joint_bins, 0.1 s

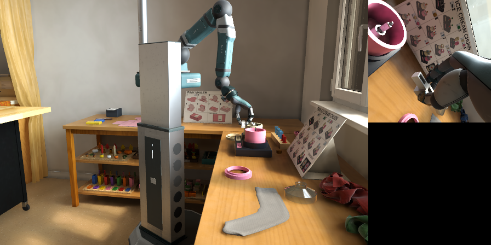R joints 84 47 138 -48 -35, 96 -410 949, -33 -21 -92, 55 -84 0, 14, tips 15 33 124, 21 62 125, 4 62 125. Torso joints 815. Base. Camera -1139 -1175 1224, 71 68 -19, 69 -72 -1

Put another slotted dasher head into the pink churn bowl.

128 128 128 128 128 1 128 128 128 128 128 128 128 128 128 128 145 128 128
